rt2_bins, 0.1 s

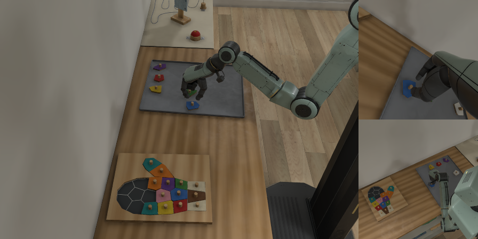R 578 -180 62, 2 -1 -100, 98 -19 2, 12, tips 19 34 148, 20 78 150, 8 52 89, -13 49 80. Base. Camera 586 976 1046, 3 -72 -70, -100 -5 1

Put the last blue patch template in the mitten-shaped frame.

0 128 128 123 128 126 128 233 128 130 128 128 126 128 128 128 128 128 128 128 128 128 128
